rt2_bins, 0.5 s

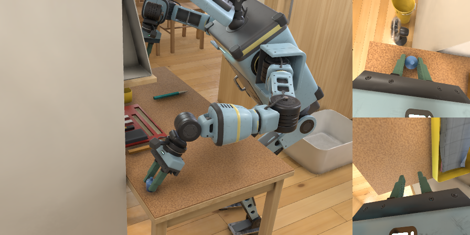R 517 -181 129, 21 -2 -98, 95 24 20, 35. L 641 583 25, 53 8 -84, 17 -99 1, 31. Base. Camera 845 1503 796, -25 -83 -50, -96 26 4

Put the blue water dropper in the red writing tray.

0 128 128 128 128 128 128 175 121 123 148 128 128 128 191 128 128 128
